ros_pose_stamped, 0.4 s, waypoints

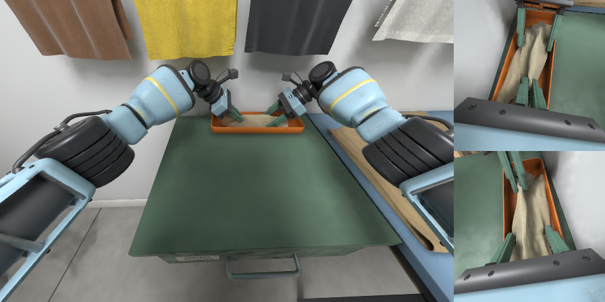R 731 -158 829, 2 68 -73, 100 4 7, 62. L 725 -48 843, 13 -67 -73, -99 -2 -16, 7. Base. Head 0 45. Camera 242 0 1151, 71 0 -71, 0 -100 0
right_pose: {position: {x: 0.7309, y: -0.1579, z: 0.8286}, orientation: {x: -0.636, y: -0.680, z: -0.274, w: 0.242}}
right_gripper: {position: 0.0622}
left_pose: {position: {x: 0.7246, y: -0.0483, z: 0.8432}, orientation: {x: 0.643, y: -0.673, z: 0.308, w: 0.200}}
left_gripper: {position: 0.0069}
base: {forward: 0.0000, left: 0.0000, turn_left: 0.000}
head: {pan: -0.002, tilt: 0.785}

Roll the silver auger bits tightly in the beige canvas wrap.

right_pose: {position: {x: 0.7310, y: -0.1579, z: 0.8276}, orientation: {x: -0.637, y: -0.679, z: -0.271, w: 0.245}}
right_gripper: {position: 0.0522}
left_pose: {position: {x: 0.7247, y: -0.0481, z: 0.8432}, orientation: {x: 0.643, y: -0.672, z: 0.308, w: 0.199}}
left_gripper: {position: 0.0067}
head: {pan: -0.003, tilt: 0.783}
